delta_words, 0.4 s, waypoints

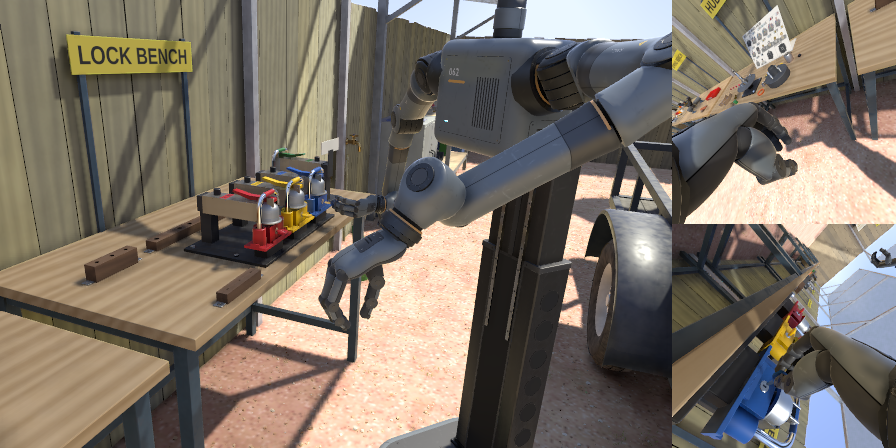R 22 500 1662, -95 -12 30, -30 4 -95, 0, tips 17 40 123, 24 56 124, 6 56 125, -13 50 121. L 37 366 660, 0 100 0, 97 0 26, 24, tips 17 -27 124, 25 -67 125, 6 -67 125, -14 -67 121. Base. Camera 1437, 1 33 95, 100 -3 0

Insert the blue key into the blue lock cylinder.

R left 13 up 1 away 5 tipaway 0t505530485i499482492m500485492r500500500 L right 0 open 1t500500500i500499500m500500500r500500500 B500500500
